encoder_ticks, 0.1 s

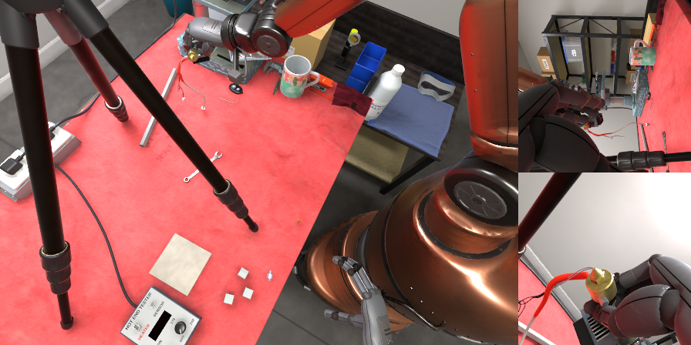R joints 114 16 18 107 -22 -26 9, -3 -772 1026, 0 -43 -90, 11 -90 43, 0, tips 12 42 102, 19 39 103, 4 41 103, -8 36 47. L joints 9 104 74 91 -44 51 -107, 267 -288 955, -14 -71 -69, 89 22 -41, 81, tips 13 10 103, 18 -89 104, 3 -89 105, -11 -90 102. Torso joints 134. Camera 358 -435 1466, -38 -15 -91, -49 87 6
3341,2232,2255,3263,1803,1758,2148,0,12,42,102,19,39,103,4,41,103,-8,36,47,2149,3235,2891,3088,1545,2623,835,81,13,10,103,18,-89,104,3,-89,105,-11,-90,102,134

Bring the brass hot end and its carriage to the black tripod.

3315,2189,2207,3347,1736,1686,2185,0,14,67,86,15,24,94,4,27,94,-8,36,47,2150,3236,2890,3088,1544,2623,834,81,13,10,103,18,-89,104,3,-89,105,-11,-90,102,135
